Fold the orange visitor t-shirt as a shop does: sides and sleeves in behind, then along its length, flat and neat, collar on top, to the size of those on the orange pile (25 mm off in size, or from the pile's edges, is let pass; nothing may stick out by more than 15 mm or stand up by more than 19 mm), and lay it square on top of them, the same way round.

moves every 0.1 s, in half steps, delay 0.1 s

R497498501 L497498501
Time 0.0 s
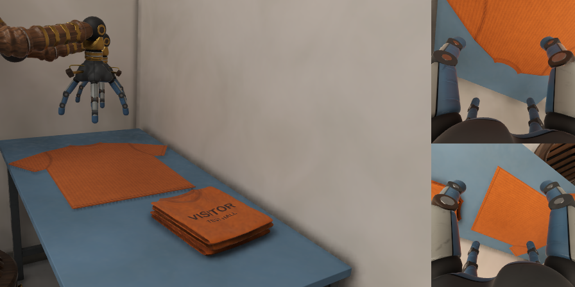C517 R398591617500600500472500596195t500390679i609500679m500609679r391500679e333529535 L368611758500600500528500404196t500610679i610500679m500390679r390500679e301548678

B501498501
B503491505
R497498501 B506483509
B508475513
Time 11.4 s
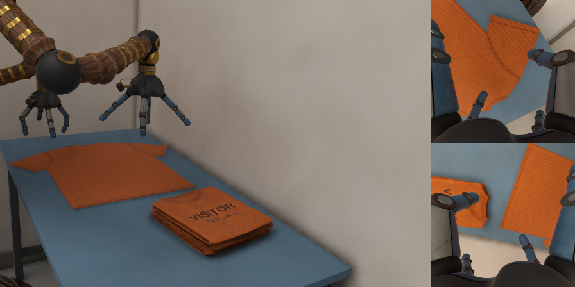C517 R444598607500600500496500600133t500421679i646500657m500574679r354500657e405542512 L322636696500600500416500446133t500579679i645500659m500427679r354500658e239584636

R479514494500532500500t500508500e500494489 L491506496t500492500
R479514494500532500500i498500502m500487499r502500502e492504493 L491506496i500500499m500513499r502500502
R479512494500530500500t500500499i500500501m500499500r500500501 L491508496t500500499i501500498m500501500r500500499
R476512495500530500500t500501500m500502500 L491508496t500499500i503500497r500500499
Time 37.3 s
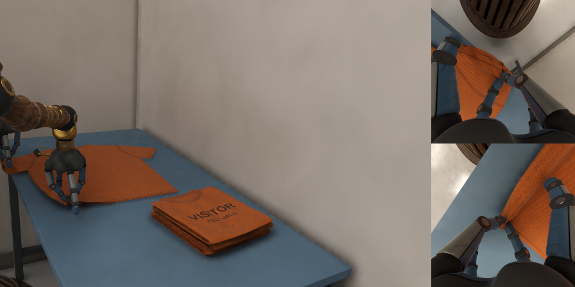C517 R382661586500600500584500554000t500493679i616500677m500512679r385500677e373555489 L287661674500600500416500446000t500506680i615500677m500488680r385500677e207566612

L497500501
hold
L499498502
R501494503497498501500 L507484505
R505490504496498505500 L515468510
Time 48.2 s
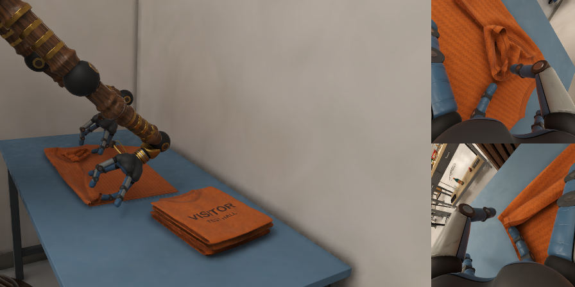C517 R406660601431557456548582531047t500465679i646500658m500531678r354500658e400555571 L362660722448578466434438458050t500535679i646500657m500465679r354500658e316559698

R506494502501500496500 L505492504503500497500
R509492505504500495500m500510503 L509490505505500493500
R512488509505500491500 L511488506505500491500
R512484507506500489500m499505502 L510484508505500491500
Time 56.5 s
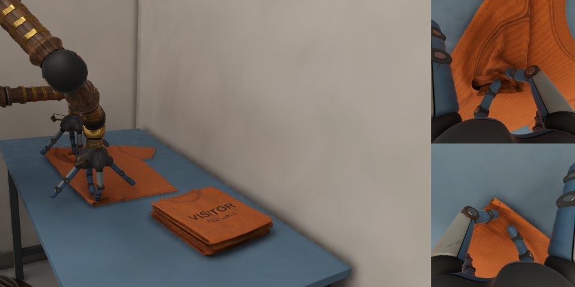C517 R401665605500600500446500584034t500473679i646500658m500527679r355500658e407542516 L351664710500600500444500583022t500521679i644500660m500480679r355500658e264587652

R497504501
R497504501 L497500501
R497502501 L497502501
R497502501
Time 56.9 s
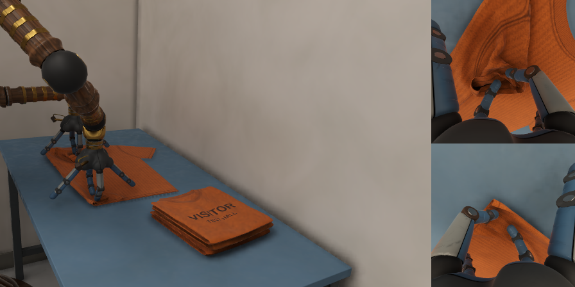C517 R401666605500600500446500584034t500473679i646500658m500527679r355500658e406542516 L351664710500600500444500583022t500521679i644500660m500480679r355500658e264587652

R497504501
Rm500501500 L497500501
R498502499 L497502501
hold
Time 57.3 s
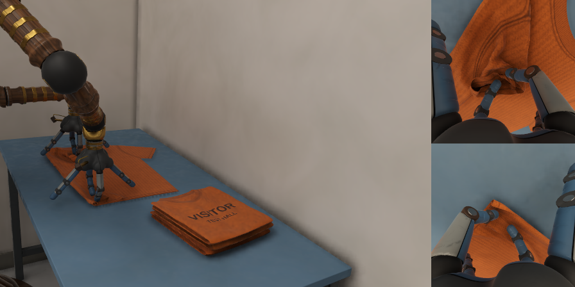C517 R401666605500600499446500584034t500473679i646500658m500526678r355500658e406542517 L351665711500600500444500583022t500521679i644500660m500480679r355500658e264586652

L498500499
R497502501m501501501 L498502499
hold
Rt500499500 L498502499
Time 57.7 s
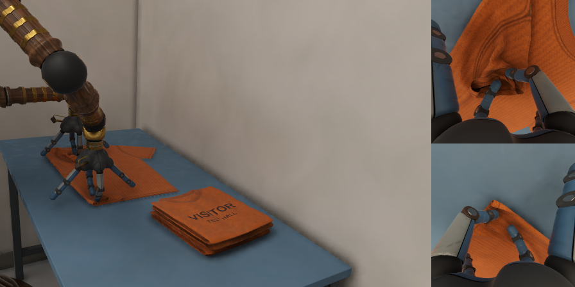C517 R401667605500600499446500584034t500473679i646500658m500527678r355500658e406542517 L351665710500600500444500583022t500521679i644500660m500480679r355500658e264587652

hold
R497504501m500502501 L497500501
L497500501
hold
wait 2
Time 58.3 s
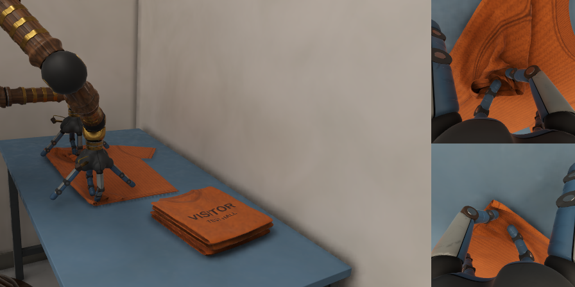C517 R401667605500600499446500584034t500473678i646500658m500527678r355500658e406543517 L351666710500600500444500583022t500521679i644500660m500480679r355500658e264587652

hold
Rm500503502 L498502499
L498504499
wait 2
L497502501m500499500
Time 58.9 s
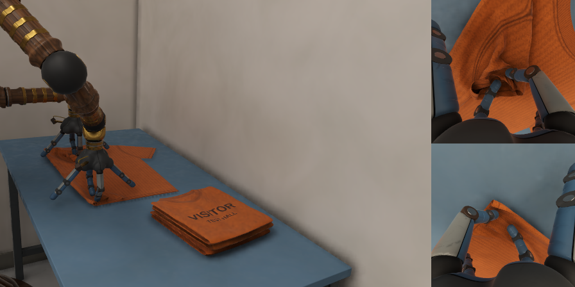C517 R401667605500600500446500584034t500473678i646500658m500526679r355500658e406543517 L351666710500600500444500583022t500521679i644500660m500480679r355500658e265587652

hold
Rt500499501m499504501
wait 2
Rt500505501m500497501 Lt500495500i502500498m500504500
Rt500505500
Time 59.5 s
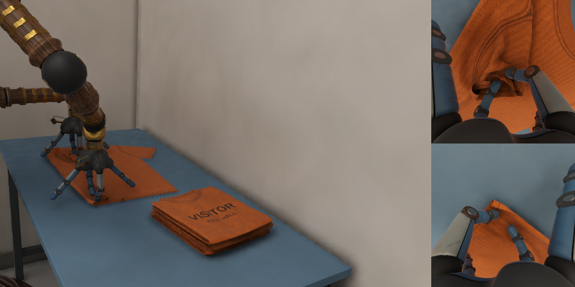C517 R401667605500600499446500584034t500473679i646500658m500527678r355500658e406543517 L351667710500600500444500583022t500520679i644500660m500480679r355500658e265587652

R498502499t500505500m500496500 Lt500495500m500505500
Rt500505500m500494500 L498502499t500495500m500505500
Rt500505500 Lt500495500m500505500
Rt500505500m500494500 Lt500495500m500505500
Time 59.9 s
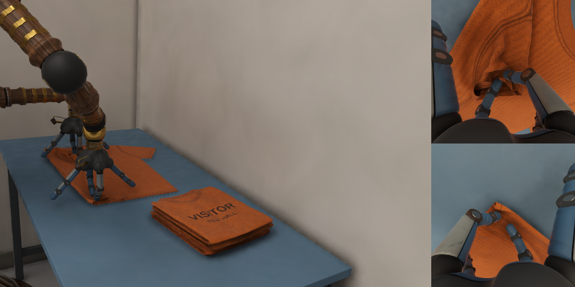C517 R401666605500600500446500584022t500480679i646500658m500522679r355500658e406542517 L351667710500600500444500583010t500514679i643500661m500485679r355500658e265587652

Rt500505500m500494500 L497500501t500495500m500506500
R498502499t500506499m500494499 Lt500494499m500502499
Rt500506499m500498499 Lt500493499
Rt500506500 Lt500494501
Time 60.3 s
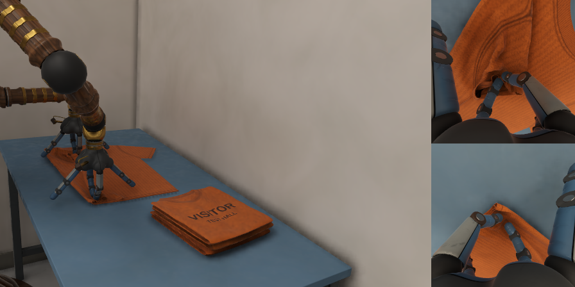C517 R401666605500600500446500584012t500486679i646500658m500518680r355500658e406542516 L351666710500600500444500583001t500508679i643500661m500487680r355500658e265587652

Rt500505500 L497502501t500494501m500503499
Rt500506500 Lt500488491i501500499m500520489r503500503
Rt500506496m500491495 L498502499t500478482i498500502m500536476r505500505
Rt500517489i497500503m500474485r503500502 Lt500470474i494500505m500546464r508500506
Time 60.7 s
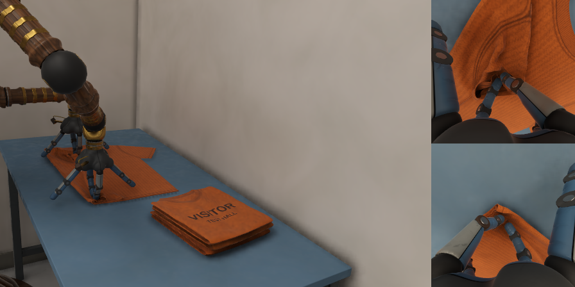C517 R401666605500600500446500584007t500492680i646500658m500518679r355500658e406542516 L351666710500600500444500583000t500505681i642500661m500487680r356500659e265586652

Rt500524481i493500506m500463473r507500506 Li492500506r508500506
Rt500526480i490500508m500462471r509500507 Lt500468476i492500506r508500506
R496502500i492500507r507500505 Li494500504r508500505
Rt500526480i492500506r505500504 Li494500504r508500505
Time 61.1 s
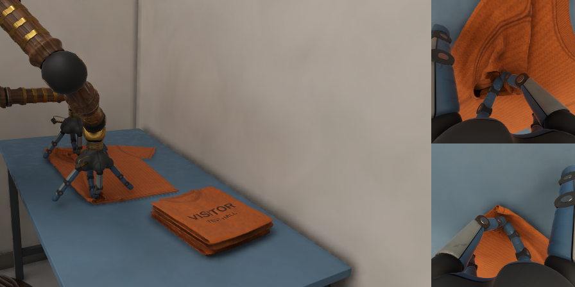C517 R401667605500600500446500584000t500494677i637500665m500513677r368500669e406543517 L351666711500600500444500583000t500507680i632500669m500490678r367500667e265587652

R497502501i492500505r502500501 Li494500504r508500505
Ri495500503 Li494500504r508500505
Rr501500500 Li496500502r509500505
Ri504500498r505500503 Li498500501r509500504
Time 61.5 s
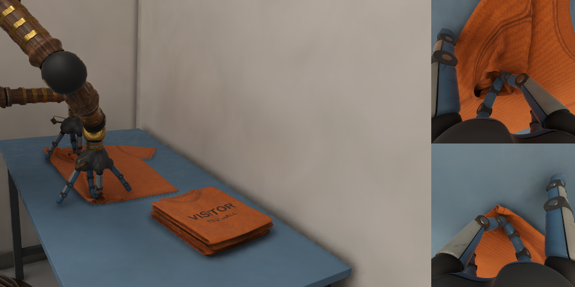C517 R401667605500600500446500584000t500494677i625500674m500513677r371500671e406543517 L351667711500600500444500583000t500508680i626500673m500490678r376500673e265587652

R498504499r507500504 L498502499i499500500r507500503
Li497500501m500541467
R497502501r504500502
Ri499500500r503500502 Li495500502
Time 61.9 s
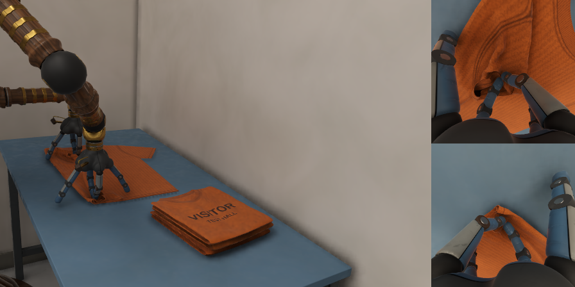C517 R401667605500600500446500584000t500494677i629500671m500513677r377500674e406543517 L351667710500600500444500583000t500508680i622500674m500490678r384500676e264586652

Rr503500501 Li495500502
Ri497500502 Li495500502
Ri495500503
Rr503500501 L497502501
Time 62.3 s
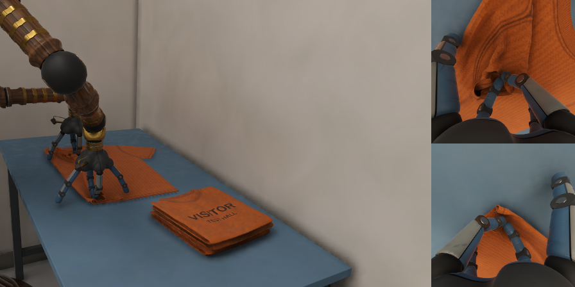C517 R401667605500600500446500584000t500494677i627500672m500513677r381500676e406543517 L351667710500600500445500583000t500508680i617500676m500491678r384500676e265587652

Ri498500501r504500501
Ri499500500r503500501
Ri499500500
Ri498500501
Ri496500502
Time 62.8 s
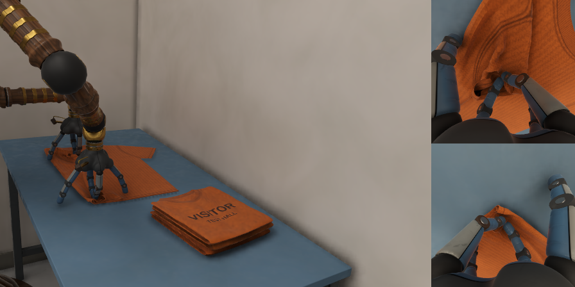C517 R401667605500600500446500584000t500494677i622500675m500513677r384500677e406543517 L351667710500600500444500583000t500508680i616500677m500491678r384500676e265587652

hold
hold
R496496499i498500501 L497494501
R496488499 L497488501
R496482500 L497484501
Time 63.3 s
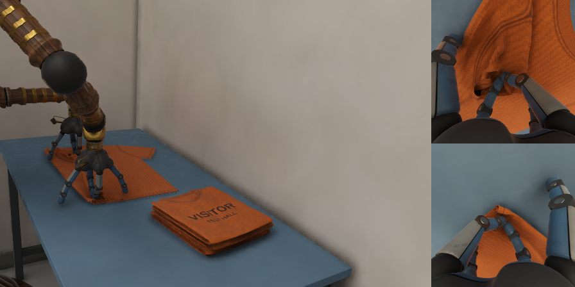C517 R401667605500600500446500584000t500494677i618500676m500513677r384500677e406543516 L351666710500600500444500583000t500508680i616500677m500491678r384500676e265587652

R494478500 L497478501
R494476498 L497476501
R494478498 L497480501
R496480499 L497482501
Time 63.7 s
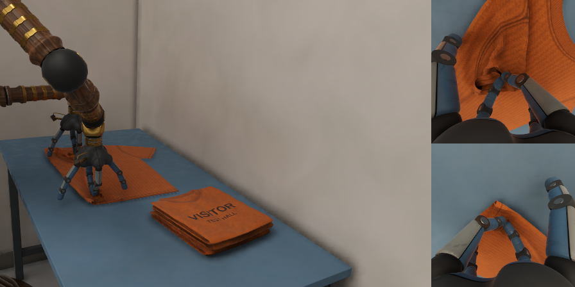C517 R400662605500600500446500584000t500494677i618500677m500513677r384500677e407541515 L351662711500600500444500583000t500508680i616500677m500491678r384500676e264587651

R496484499 L499486502
L499492502
R497498501
R497498501
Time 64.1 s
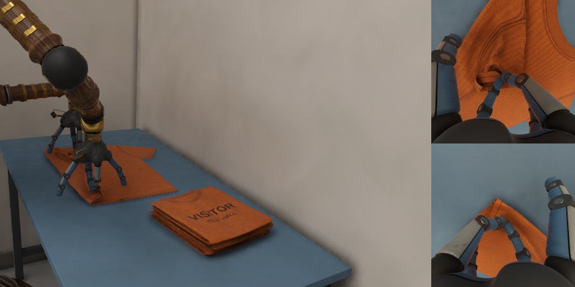C517 R400659605500600500446500584000t500494677i618500677m500513677r384500677e408539514 L351659711500600500444500583000t500508680i616500677m500491678r384500676e264587652

hold
hold
R495488496501500498500 L496488500498500499500
R491478495 L496476500
R489476494 L495472502
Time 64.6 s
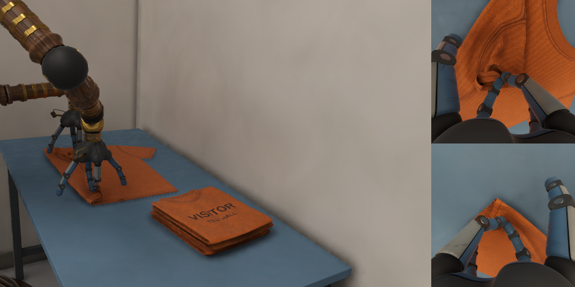C517 R399658604500600500446500584000t500494677i618500677m500513677r384500677e408539513 L351658711500600500444500583000t500508680i616500677m500491678r384500676e264587652

R490478492 L493474502
R488480491 L493472502
R486484491 L494472500
R484486492 L494472500
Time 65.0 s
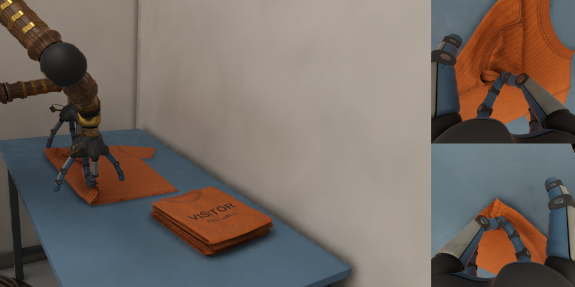C517 R397653603501600500446500584000t500494677i618500677m500513677r384500677e408537510 L350652711500600499444501583000t500508680i616500677m500491678r384500676e264587651

R485488490 L491470501
R483492489 L489468500
R482494487 L490468498
R478494485 L488468498
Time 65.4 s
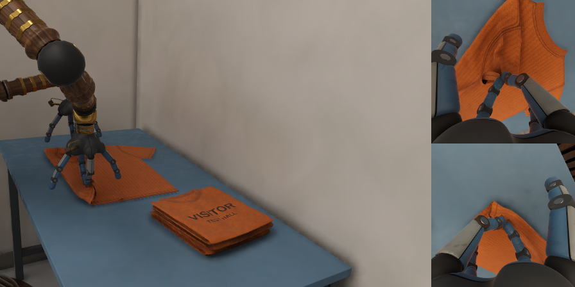C517 R394651600501600500446500584000t500494677i618500677m500513677r384500677e408536508 L348645711500600499444501583000t500508680i616500677m500491678r384500676e264587651

R476496484 L484466496
R474498484 L481464493
R474496484 L479464492
R473496481 L479466492
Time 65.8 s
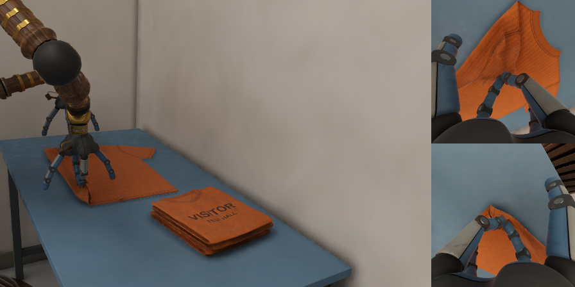C517 R390650597501600500446500584000t500494677i618500677m500513677r384500677e406535504 L346637710501600499444501583000t500508680i616500677m500491678r384500676e263587649

R473498481 L478468491
R474498484 L478470491
R474500484 L478474491
R473502486 L478476490
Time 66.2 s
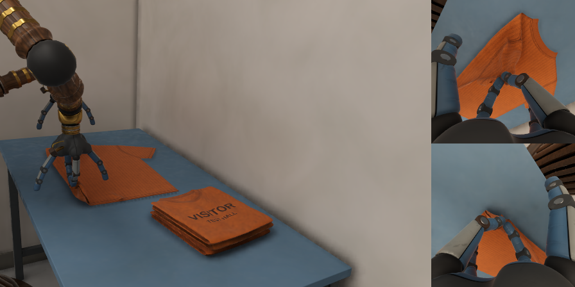C517 R384650593501600500446500584000t500494677i618500677m500513677r384500677e404535501 L341630708501600500444501583000t500508680i616500677m500491678r384500676e261586646

R473504486 L478478490
R474506484 L476478491
R476508484 L475480488
R475510486 L475482488
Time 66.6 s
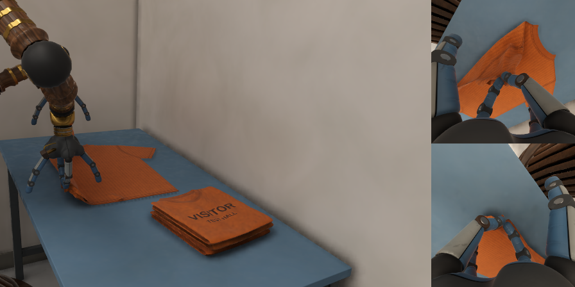C517 R379651589501600500446500584000t500494677i618500677m500513677r384500677e402536498 L337625705501600499445501583000t500508680i616500677m500491678r384500676e259586643

R477510487 L475484488m500540467e501498475
R478510490 L478490490e511496466
R484508492e488508491 L484492492e519496462
R488506493e476514484 L487492495e519494467
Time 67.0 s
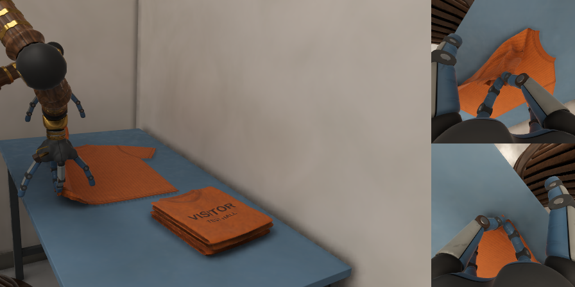C517 R374654586501600500446500584000t500494677i618500677m500513677r384500677e400537497 L332622702501600499444501583000t500508680i616500677m500491678r384500676e259586636

R488506493e469518480 L487494495e515494472
R491504496500500500500e479512488 L491496496e508498484
hold
hold
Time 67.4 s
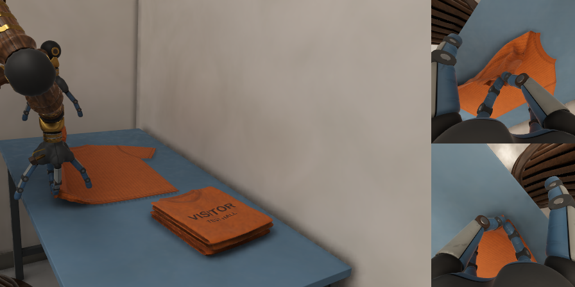C517 R372655585500600500446500584000t500494677i618500677m500513677r384500677e395540494 L330620701500600499445501583000t500508680i616500677m500491678r384500676e262584629

hold
hold
hold
L496500500
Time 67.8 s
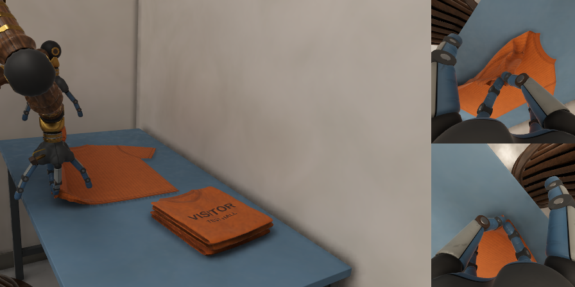C517 R372655585500600500446500584000t500494677i618500677m500513677r384500677e395540494 L330621701500600499444501583000t500508680i616500677m500491678r384500676e262584630

L495500502
hold
hold
hold
hold
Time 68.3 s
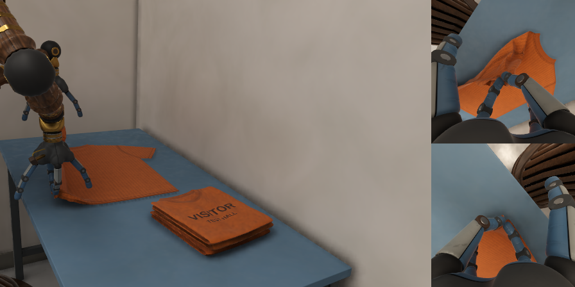C517 R372655585500600500446500584000t500494677i618500677m500513677r384500677e395540494 L329621701500600499444501583000t500508680i616500677m500491678r384500676e262584630

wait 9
R506488507 L496508500
R515480512 L495516502503500499500
R518478513 L495518502
R518480513 L495518502
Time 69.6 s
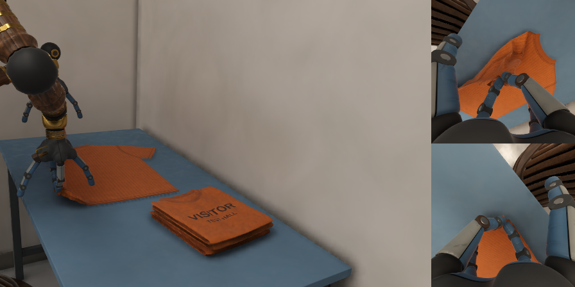C517 R375653586500600500446500584000t500494677i618500677m500513677r384500677e396539494 L329623702500600500444500583000t500508680i616500677m500491678r384500676e262584628

R520484516 L494516504
R521486517 L494514504
R523490517 L496512505
R523492517 L500510506
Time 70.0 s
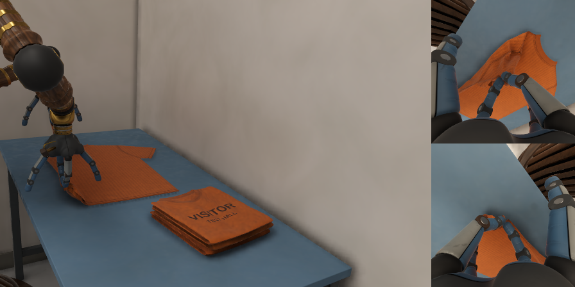C517 R380649590500600500446500584000t500494677i618500677m500513677r384500677e399538496 L329627702500600500444500583000t500508680i616500677m500491678r384500676e262584627

R525494518 L505506510
R527494519 L510506514
R527496519 L513508516
R528496521 L515508516
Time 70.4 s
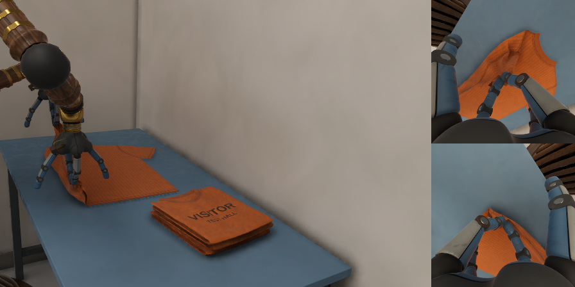C517 R386648594500600500446500584000t500494677i618500677m500513677r384500677e402537499 L331629705500600500445500583000t500508680i616500677m500491678r384500676e262584630

R527498519 L517510517
R525500518e506504513 L518512520
R525506518 L522514521
R527512519 L526516523
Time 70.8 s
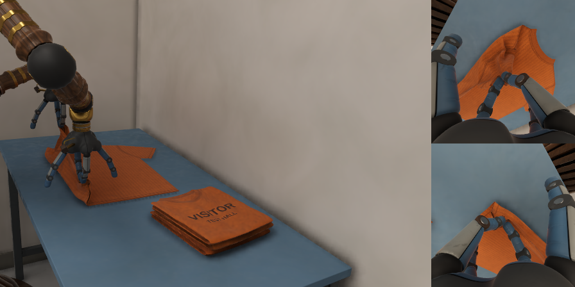C517 R393649598500600500446500584000t500494677i618500677m500513677r384500677e404537503 L335631709500600500444500583000t500508680i616500677m500491678r384500676e263586636

R523516517 L529520524
R523516517 L531522525
R521516517 L531522525
R518516513 L529524524
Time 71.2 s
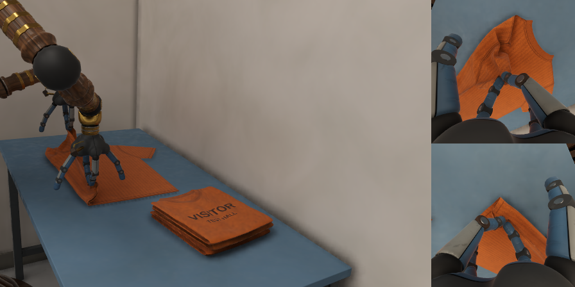C517 R399652602500600500446500584000t500494677i618500677m500513677r384500677e405539507 L343636714500600500444500583000t500508680i616500677m500491678r384500676e265587646

R517516513 L529526524
R517516511 L529528524
R515518510 L529532524
R513518511 L529532524
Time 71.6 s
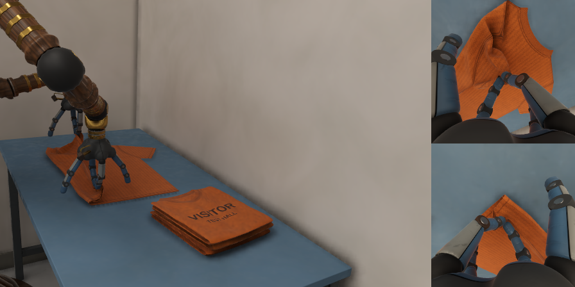C517 R404657605500600500446500584000t500494677i618500677m500513677r384500677e406540511 L350643720500600500444500583000t500508680i616500677m500491678r384500676e267586657

R511514511 L526532521
R510512508 L523530519
R509512505 L520528516
R507510505 L518528513
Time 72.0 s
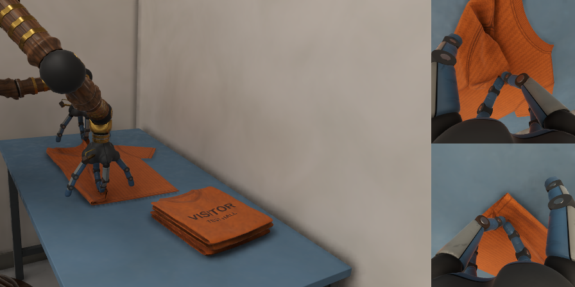C517 R407661607500600500446500584000t500494677i618500677m500513677r384500677e406542515 L357651725500600500444500583000t500508680i616500677m500491678r384500676e269585667

R507508505 L517528511
R504508506 L515528510e506492534
R503508503 L513528511e507492533
R501506503 L509526510
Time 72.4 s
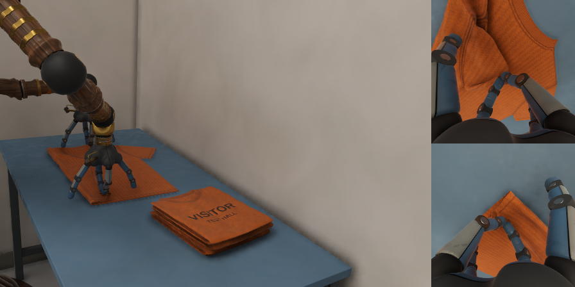C517 R408663608500600500446500584000t500494677i618500677m500513677r384500677e406543516 L361657727500600500444500583000t500508680i616500677m500491678r384500676e271584672

L505514504
hold
hold
hold
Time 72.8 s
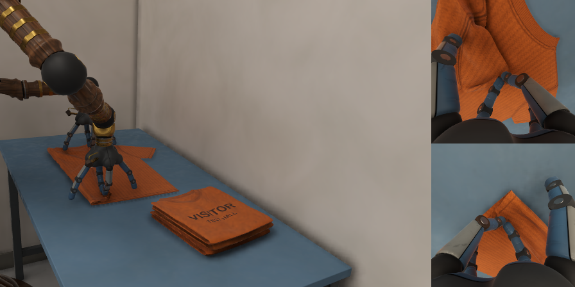C517 R409663608500600500446500584000t500494677i618500677m500513677r384500677e406543517 L362660728500600500444500583000t500508680i616500677m500491678r384500676e271583675

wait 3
Lt500472480i503500499m500534473r497500499
R498498499 L498500499499500502500t500491491i514500493m500514488r486500493
L500500500t500513499i519500489m500491499r475500485
Lt500516499i516500490m501484501
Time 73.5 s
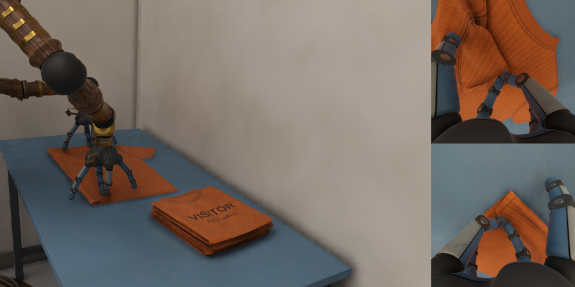C517 R409663608500600500446500584000t500494677i618500677m500513677r384500677e406543517 L362660728500600500444500583000t500509680i621500675m499491677r379500675e272583675

L499498502t500517500i516500489m501481504r485500489
Lt500508500i512500490m500488503r492500493
Lt500501500i508500493m500496501
L498496499r498500498
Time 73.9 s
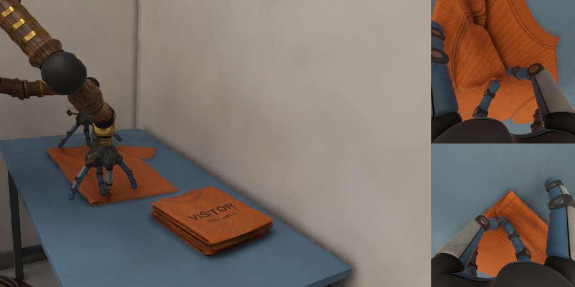C517 R409663608500600500446500584000t500494677i618500677m500513677r384500677e406543517 L362660728500600500444500583032t500526678i642500661m500475679r356500659e272583676

L500494500m500501500
L499494502
L501492503
L501490503
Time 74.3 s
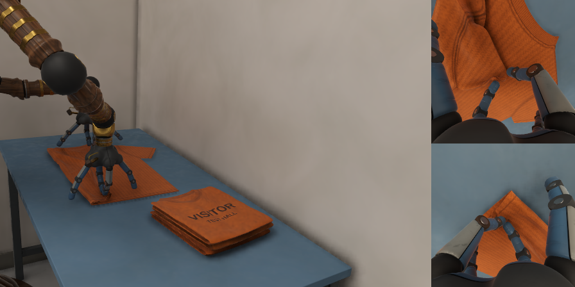C517 R409663608500600500446500584000t500494677i618500677m500513677r384500677e406543517 L363659728500600500444500583031t500525679i645500658m500475679r354500658e272583677

L501486503
L501482503
L502480501
L500480500
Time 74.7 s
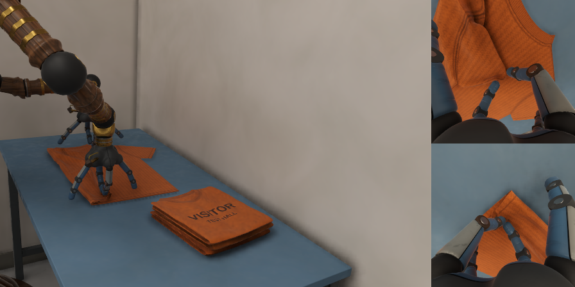C517 R409663608500600500446500584000t500494677i618500677m500513677r384500677e406543517 L364656729500600500444500583030t500525679i645500658m500475679r354500657e273583677

L498480499
L497480501
L497478501
L498478499
